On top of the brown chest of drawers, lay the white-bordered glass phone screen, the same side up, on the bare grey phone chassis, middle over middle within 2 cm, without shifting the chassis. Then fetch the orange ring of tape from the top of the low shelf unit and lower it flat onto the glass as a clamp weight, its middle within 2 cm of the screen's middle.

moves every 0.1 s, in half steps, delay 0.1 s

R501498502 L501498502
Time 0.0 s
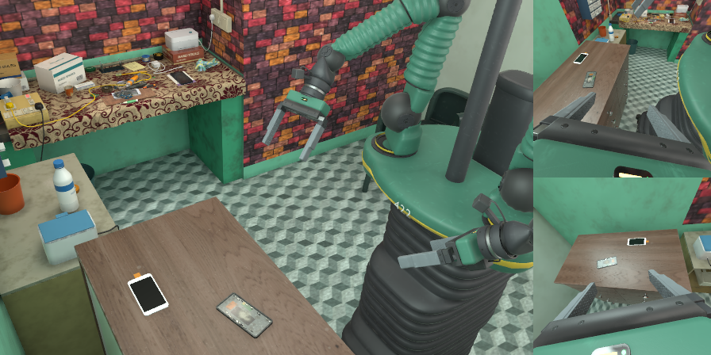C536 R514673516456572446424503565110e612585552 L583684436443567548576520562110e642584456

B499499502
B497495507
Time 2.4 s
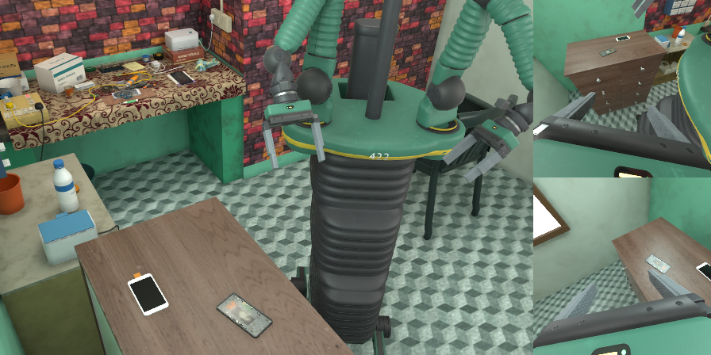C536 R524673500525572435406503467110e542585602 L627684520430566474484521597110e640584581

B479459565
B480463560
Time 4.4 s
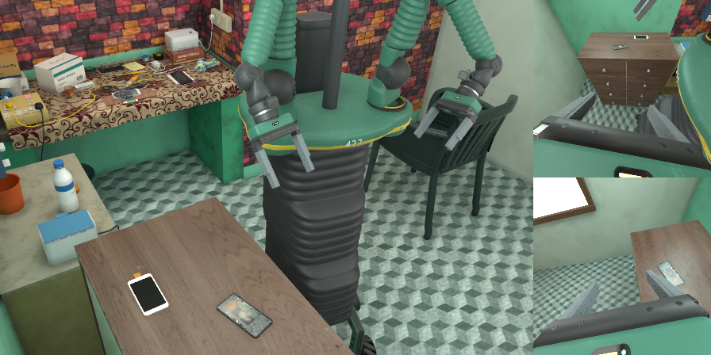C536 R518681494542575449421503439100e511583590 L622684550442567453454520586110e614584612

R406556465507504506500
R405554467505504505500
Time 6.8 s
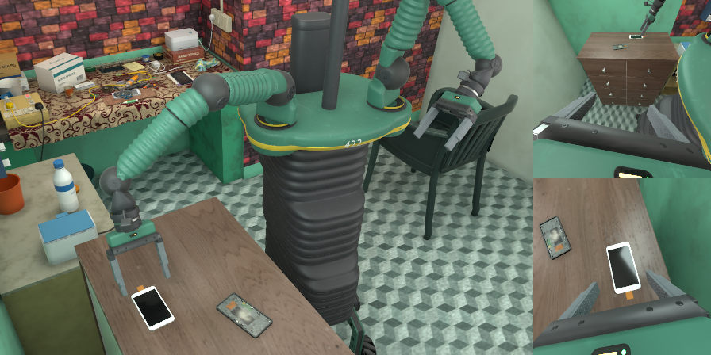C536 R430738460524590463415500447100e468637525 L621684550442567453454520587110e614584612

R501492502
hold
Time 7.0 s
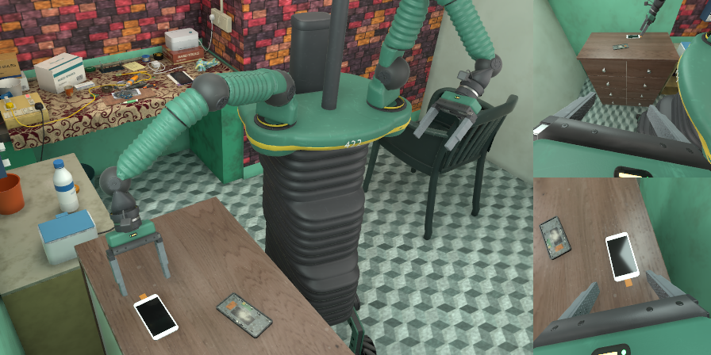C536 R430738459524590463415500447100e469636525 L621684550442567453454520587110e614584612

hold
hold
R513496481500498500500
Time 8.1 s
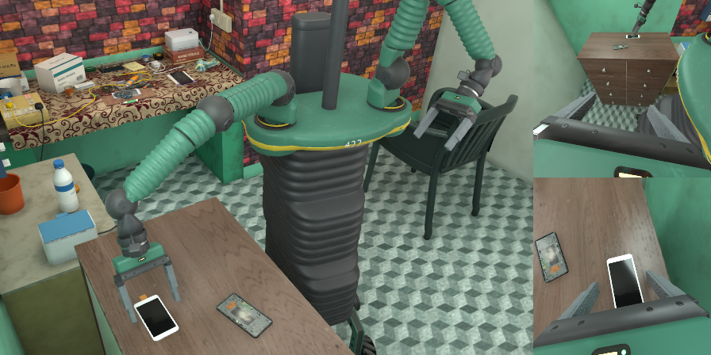C536 R439742443525590464417500444100e471649520 L621684550442567453454520587110e614584612

R501516502
R501506502
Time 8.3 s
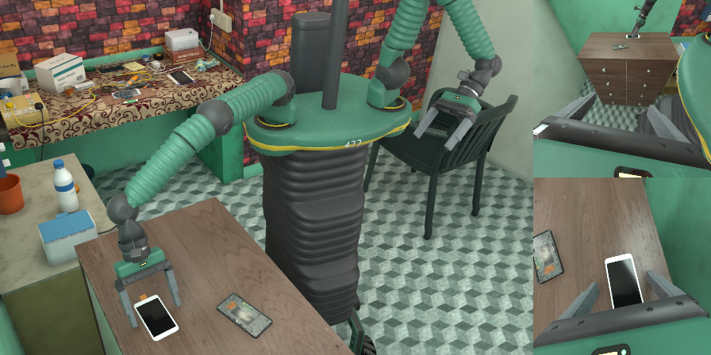C536 R439745442525590464417500444100e471651520 L621684550442567453454520587110e614584612

R501498502
hold
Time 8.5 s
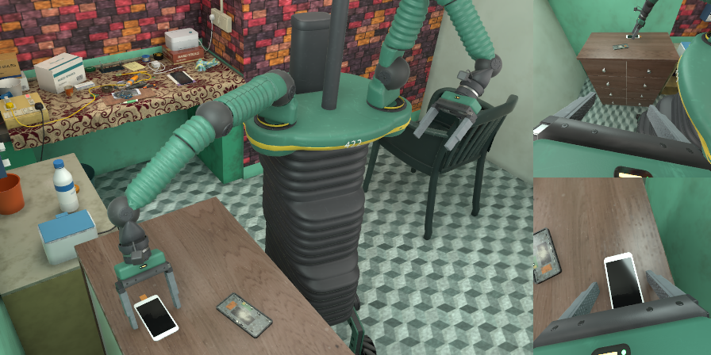C536 R439746442525590463417500444100e471652520 L621684550442567453454520587110e614584612

hold
R501498502500500500460
R501498502500500500460
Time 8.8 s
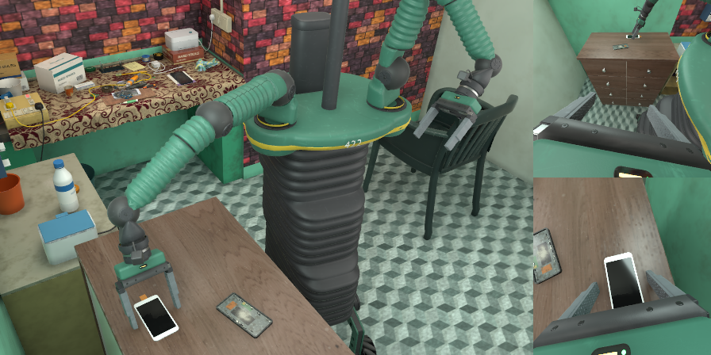C536 R439746442525590463417500444100e471652520 L621684550442567453454520587110e614584612

R501498502500500500460
R503498505500500500460
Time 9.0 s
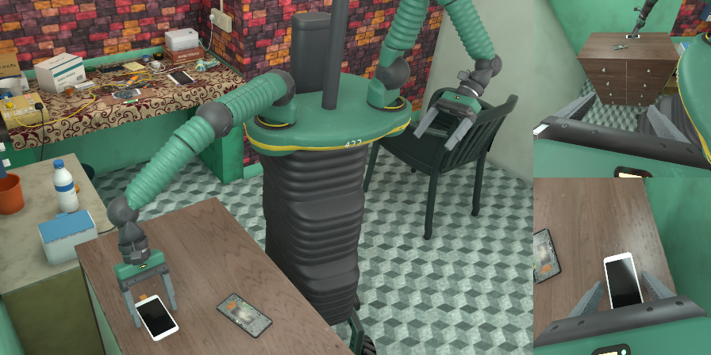C536 R439746442525590463417500444074e471653520 L621684550442567453454520587110e614584612

R503498503500500500460
R501498502500500500490
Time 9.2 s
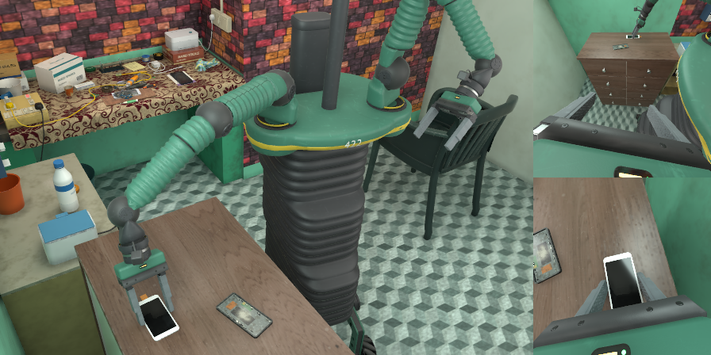C536 R439746443525590463417500444063e471652520 L621684550442567453454520587110e614584612

R501490502500500500490
R501474502500500500490
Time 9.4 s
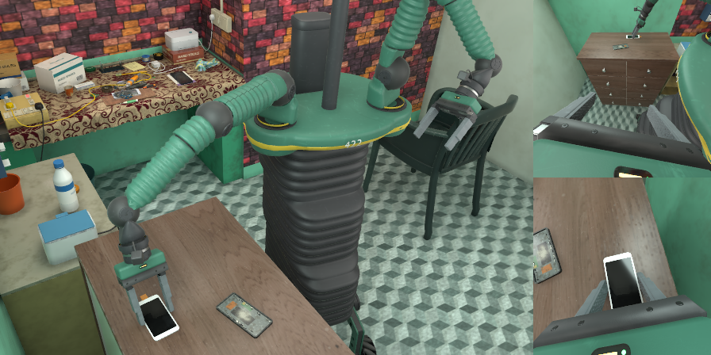C536 R439746443525590464417500444063e471652520 L621684550442567453454520587110e614584612

R508452502500496500500
R517436507500492500500
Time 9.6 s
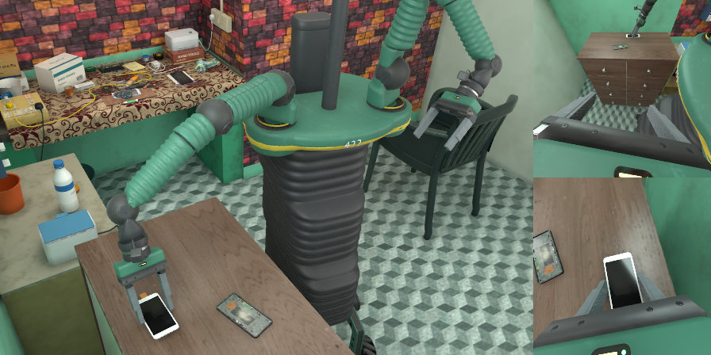C536 R439743442525590464417500444063e471651520 L621684549442567454454520587110e614584612

R539436510500488500500
R569448514500486500500
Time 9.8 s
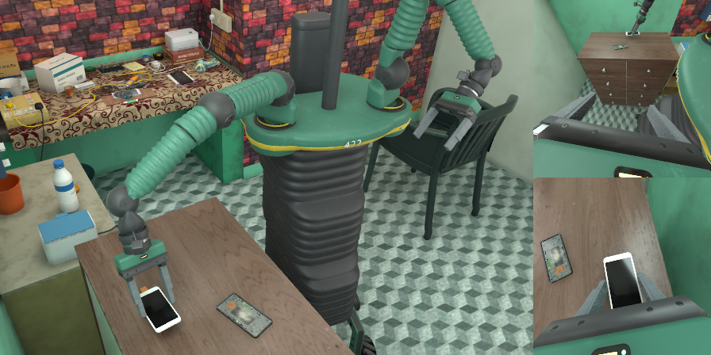C536 R443735443526590464420500440063e474642520 L621684550442567453454520587110e614584612

R593468514500484500500
R606484516500482500500
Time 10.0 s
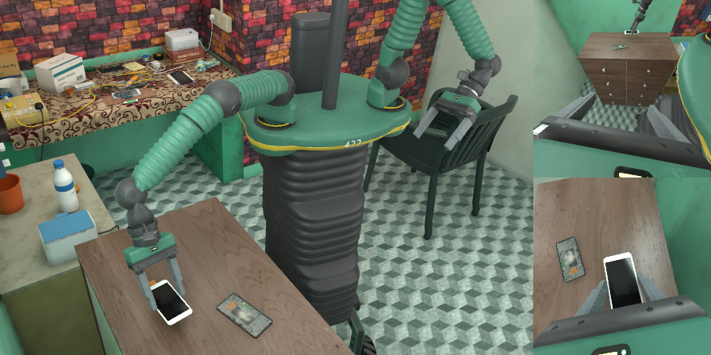C536 R452732444528590465424499435063e479634520 L621684550442567453454520587110e614584612

R607494516502482499500
R603498517502482499500
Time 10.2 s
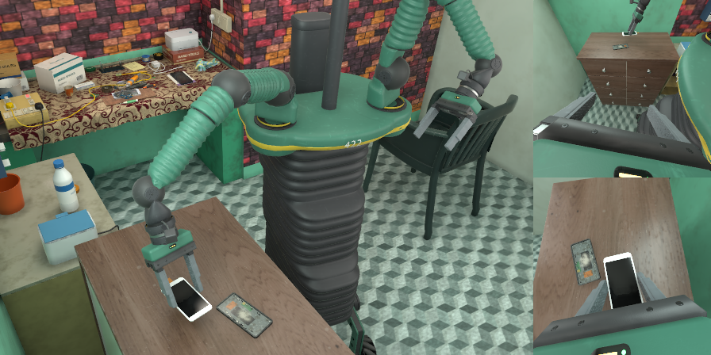C536 R463732446530590468428499431063e484629520 L621684550442567453454520587110e614584612

R591498516500484500500
R571496515500490500500
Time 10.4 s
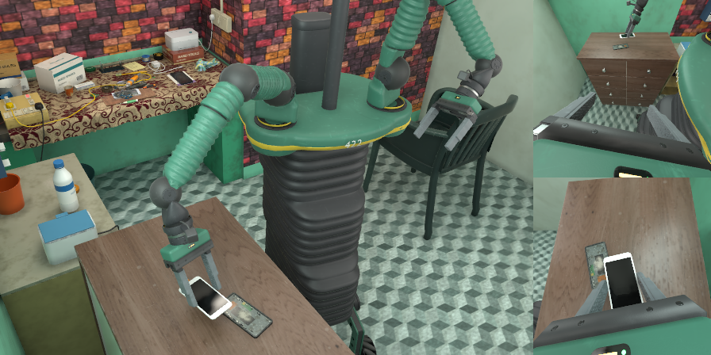C536 R473732447532590469432499426063e488626520 L621684550442567454454520587110e614584612

R547496510
R521496506
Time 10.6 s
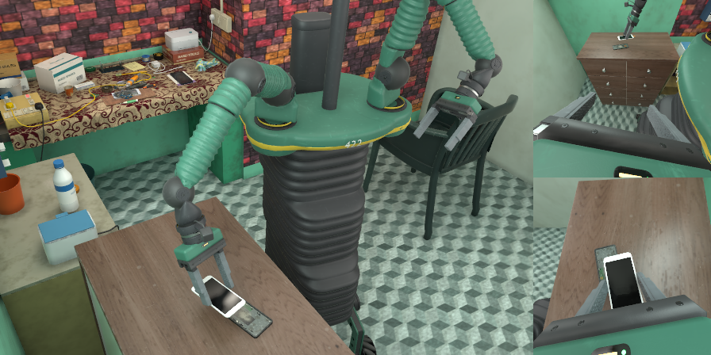C536 R479732448533590470434499425063e491624521 L621684550442567453454520587110e614584612

hold
R499496502
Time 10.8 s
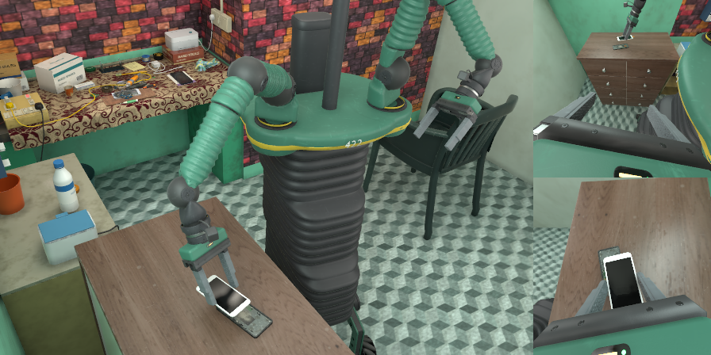C536 R479732448533590470434500425063e491623521 L621684550442567453454520587110e614584612

hold
R515500500
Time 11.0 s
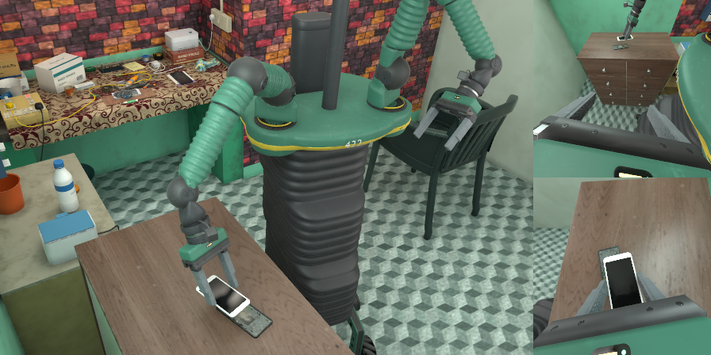C536 R479732448533590470434500425063e491623521 L621684550442567453454520587110e614584612

R541508494
R558516491e533508486
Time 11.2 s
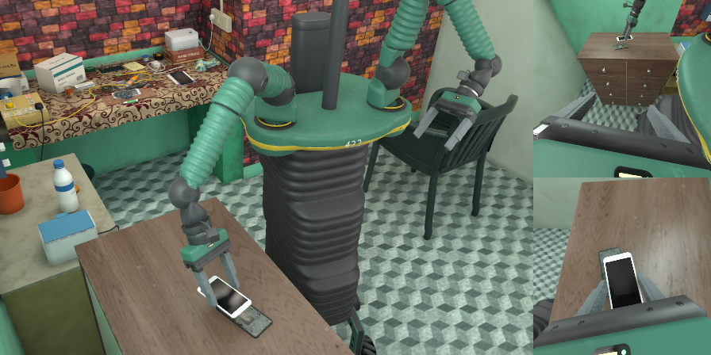C536 R481733447533590470433500425063e491623520 L621684550442567453454520587110e614584612

R558526493
R543532495
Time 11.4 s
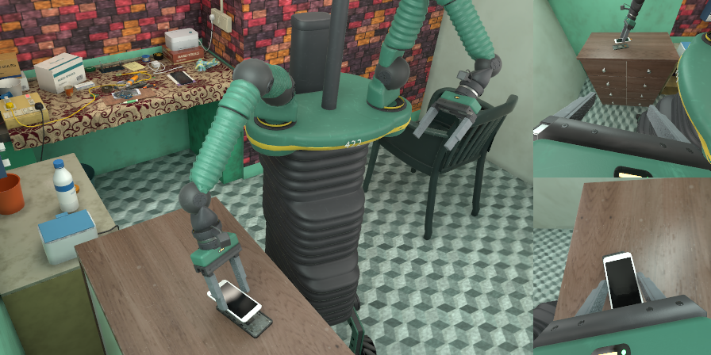C536 R488735446533590471434500425063e495624519 L621684550442567453454520587110e614584612

R526534496
R510530501
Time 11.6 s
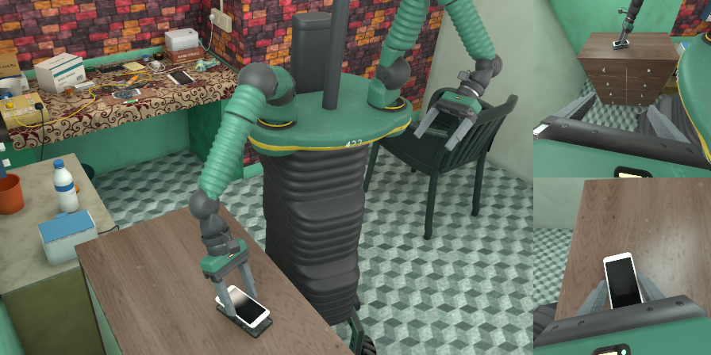C536 R492740445533590471434500425063e497627517 L622684550442567453454520587110e614584612

R504524501
R499514502
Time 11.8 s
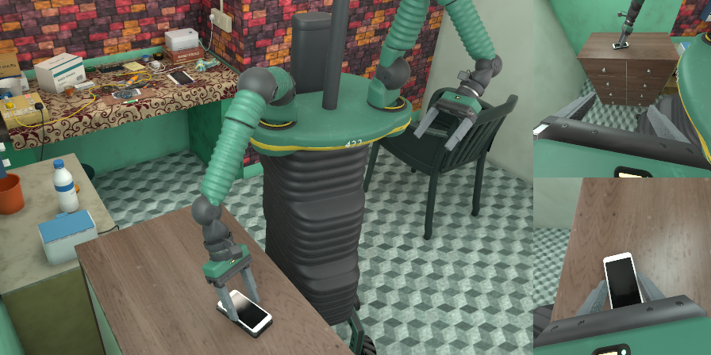C536 R492743445533590471434500425063e497628517 L621684550442567453454520587110e614584612

hold
hold
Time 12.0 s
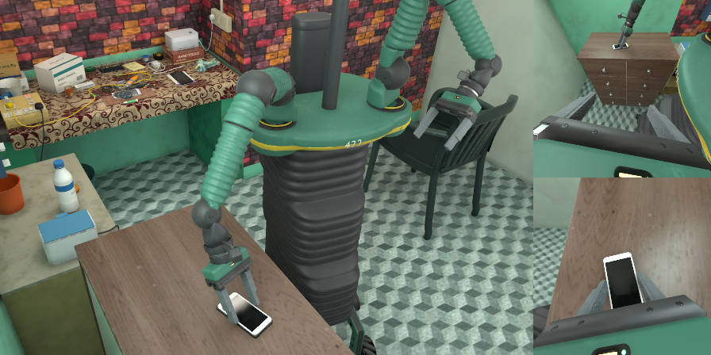C536 R492744445533590470434500425063e496630516 L621684550442567453454520587110e614584612

R501496504
hold
R501496502500500500528
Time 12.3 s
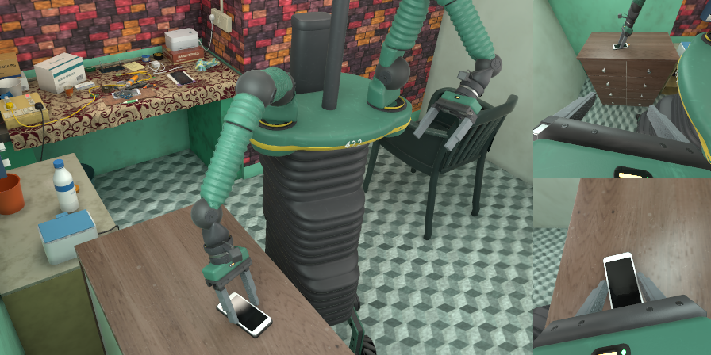C536 R492745445533590470434500425063e496630516 L621684550442567453454520587110e614584612

hold
hold
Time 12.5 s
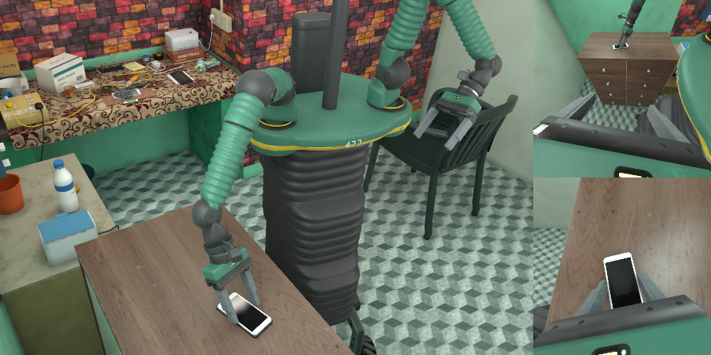C536 R492744445533590470434500425071e496630516 L621684550442567453454520587110e614584612

hold
hold
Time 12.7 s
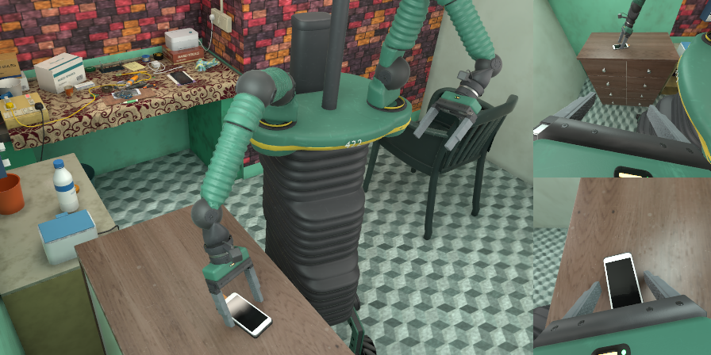C536 R492744445533590471434500425091e496630516 L621684550442567453454520587110e614584612

hold
R501488502
R501470502
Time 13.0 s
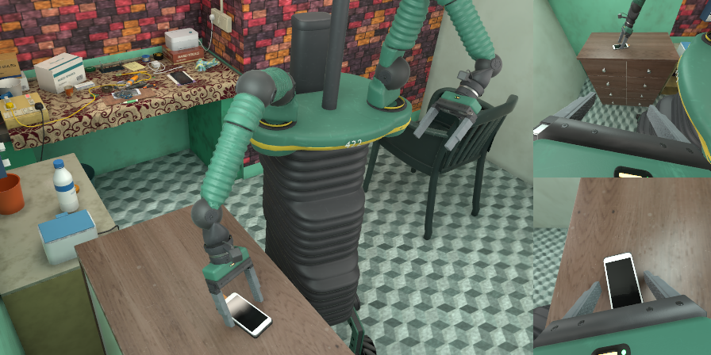C536 R492744445533590471434500425091e496630516 L621684550442567453454520587110e614584612

R502454507500502500500
R504444516502510501500
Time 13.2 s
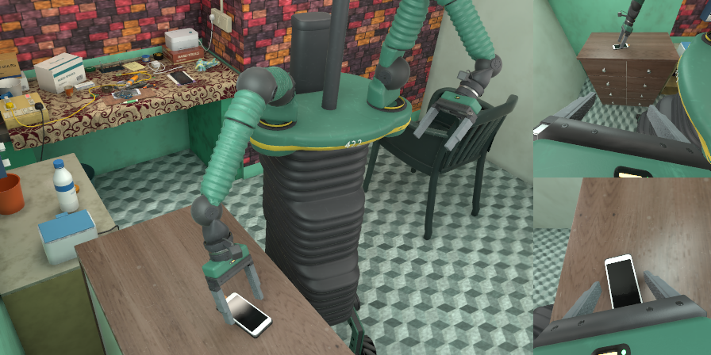C536 R492741445533590470433500425091e497628517 L621684549442567453454520587110e614584612

R510442532502520501500
R516448548503528503500
